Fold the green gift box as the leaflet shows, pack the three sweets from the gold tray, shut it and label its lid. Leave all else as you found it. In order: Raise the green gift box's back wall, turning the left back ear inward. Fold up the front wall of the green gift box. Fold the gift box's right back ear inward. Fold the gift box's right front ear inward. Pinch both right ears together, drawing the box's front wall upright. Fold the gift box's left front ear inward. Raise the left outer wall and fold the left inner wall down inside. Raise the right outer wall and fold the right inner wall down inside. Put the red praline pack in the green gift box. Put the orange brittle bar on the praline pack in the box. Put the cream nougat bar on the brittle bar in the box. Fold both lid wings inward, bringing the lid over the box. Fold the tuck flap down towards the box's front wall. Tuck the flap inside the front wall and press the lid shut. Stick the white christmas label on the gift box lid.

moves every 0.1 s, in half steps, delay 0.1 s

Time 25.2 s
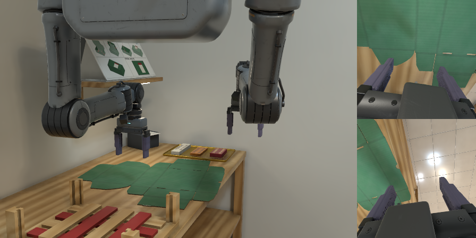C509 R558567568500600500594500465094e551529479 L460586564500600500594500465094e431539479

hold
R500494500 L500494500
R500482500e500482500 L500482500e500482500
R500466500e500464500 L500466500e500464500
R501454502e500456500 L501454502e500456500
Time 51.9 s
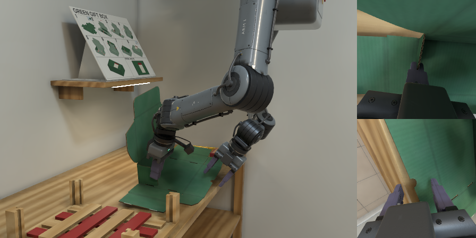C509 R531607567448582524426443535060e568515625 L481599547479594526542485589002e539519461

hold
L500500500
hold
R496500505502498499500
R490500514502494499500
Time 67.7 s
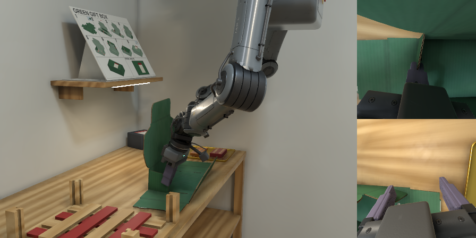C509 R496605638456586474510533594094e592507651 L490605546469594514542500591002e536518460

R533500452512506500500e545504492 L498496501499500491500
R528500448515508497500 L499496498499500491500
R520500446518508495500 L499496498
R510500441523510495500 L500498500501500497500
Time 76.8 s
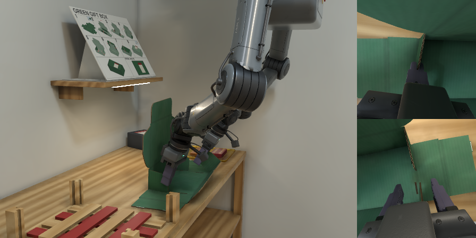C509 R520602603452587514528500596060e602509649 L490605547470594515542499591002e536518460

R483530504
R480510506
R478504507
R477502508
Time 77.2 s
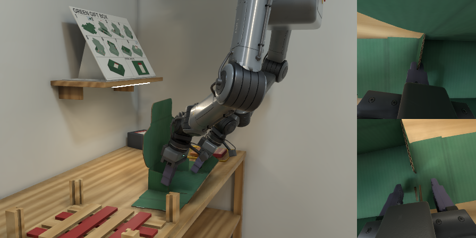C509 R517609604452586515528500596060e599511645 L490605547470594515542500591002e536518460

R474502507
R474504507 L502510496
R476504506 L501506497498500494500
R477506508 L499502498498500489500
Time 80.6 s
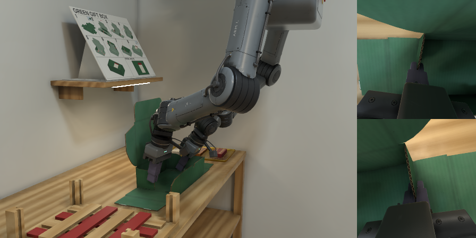C509 R501610608453586519538500592006e591515639 L479603549479597514552499585002e533520469

hold
hold
R500502500 L500500500502500499538
R501506502
R501508502
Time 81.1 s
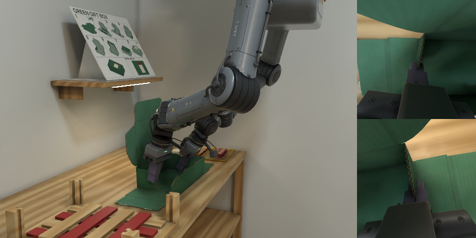C509 R501610608453586519538500592006e591515639 L479603549479597515552498585002e534520468

R503510501 L501500502499498498500
R503512501 L504502509498494497500
L507506522497488495500
L513510535495480492500
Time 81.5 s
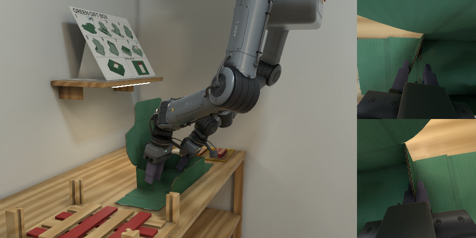C509 R501610608453586519538500592006e591515639 L479603550480597514551499586039e534520470

L517510548493476493500
L515506557499484506500
L511502557508494519500
R503514501 L505500552510500522500
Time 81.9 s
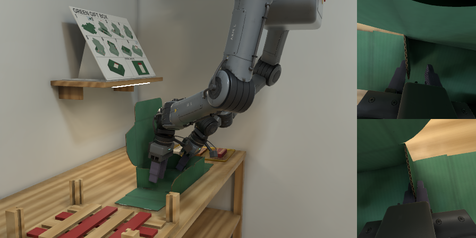C509 R501610608453586519538500592006e591515639 L482605560480598508538500593040e532522480

L498500549508500519500
L486500538506500513500
L476498525
L471498518
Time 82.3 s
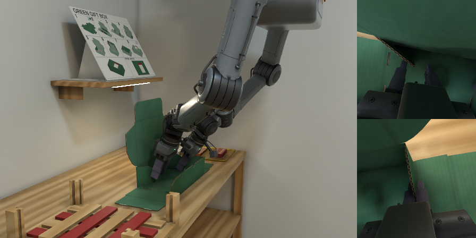C509 R501610608453586519538501592006e591515639 L481606571467593513537500593040e526521484

L473500517501500502500
L484500508
L500498500499500498500
L542500484496500486500
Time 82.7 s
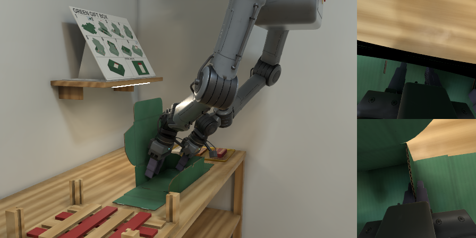C509 R501610608454586520539500592006e590515639 L476605574466593514537500593040e524520488

L586502468490502473500e544512479
L590502456487502468500
L568500454487500468500
L539500468491500479500
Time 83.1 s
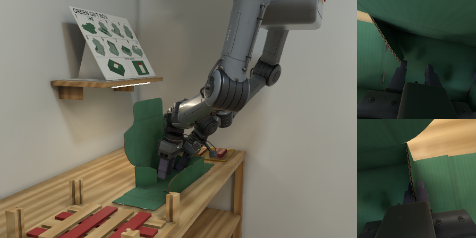C509 R501610608454586520539500592006e590515639 L490605568481598508538500593040e533522485

hold
hold
hold
hold
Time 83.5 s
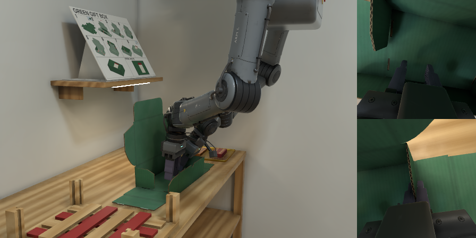C509 R501610608454586520539500592006e590515639 L494605565490599504538500593040e538523485

hold
hold
L483502459497500495460
L464504419496502491500
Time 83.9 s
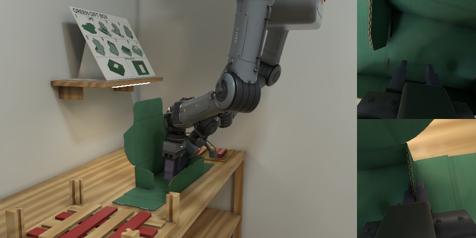C509 R501610608454586520539500592006e590515639 L494605565490599504538500593040e538523485

L456506400496502491500
L460506405496502491500
L468506406496502493500
L479506404497502495500
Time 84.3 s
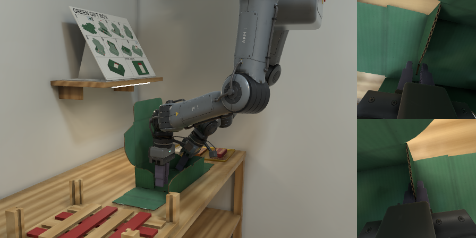C509 R501610608454586520539500592006e590515639 L486606545498600502539499592012e543523480

L497510400
L516510404499500498500
L546508425
L573506448e549482440
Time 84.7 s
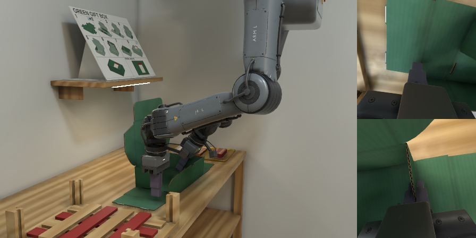C509 R501610608454586520539500592006e590515639 L485608524500600501540499592000e549522472

L587506461e550478434
L584504467
L571502511
L546502553
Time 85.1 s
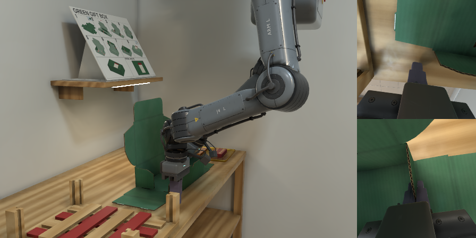C509 R501610608454586520539500592006e590515639 L502609515500600500540500592000e561518459

L498504559
L454504539
L435502535
L438502540
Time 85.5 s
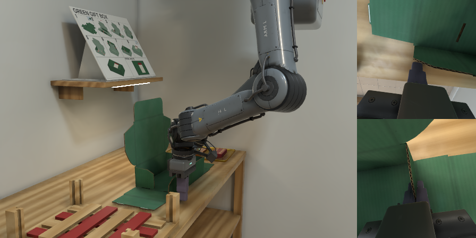C509 R501610608454586520539500592006e590515639 L502610525500600500540500592000e557520463

L445502548
L452500555
L466500562
L481500570
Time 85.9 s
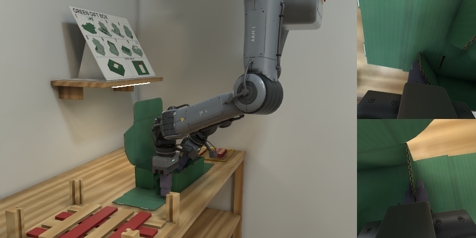C509 R501610608454586520539500592006e590515639 L490610535500600500540500592000e547523475

L498500570
L513500568
L528502558
L537502543
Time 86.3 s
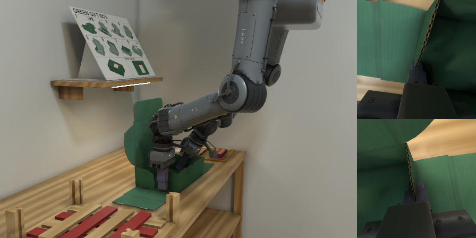C509 R501610608454586520539500592006e590515639 L488610551500600500540500592000e540523485

L544504519
L544502502
L542502492
L537502491
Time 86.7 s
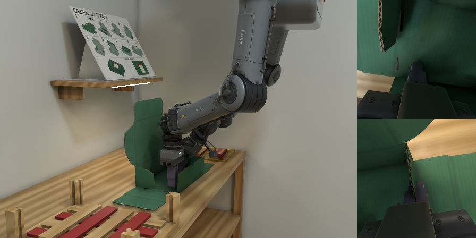C509 R501611608454587520539500592006e590515639 L497611557500600500540500592000e542524486

L523502492
L505502497
R504512502 L476502511
L448502526
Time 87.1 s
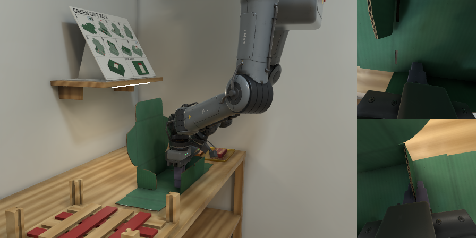C509 R501611608453586518538501592006e591515639 L501611556500600500540500592000e545524483

L430498536
L437496531
L460480509
L484464486
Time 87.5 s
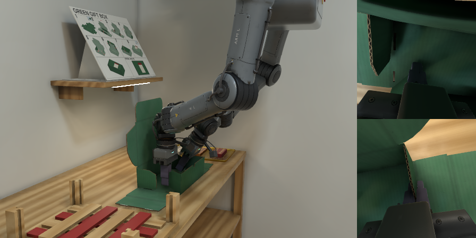C509 R501611608453586519538501592006e591515639 L488611562500600500540500592000e536523493

L493466471
L489476469
L487484468
L488488470
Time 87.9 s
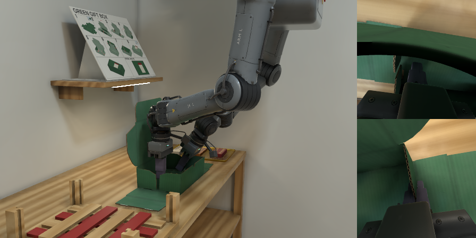C509 R501611608453586519538501592006e591515639 L485604558500600500540500592000e539523490

L496478483
L502460499
L504446500
L499442484
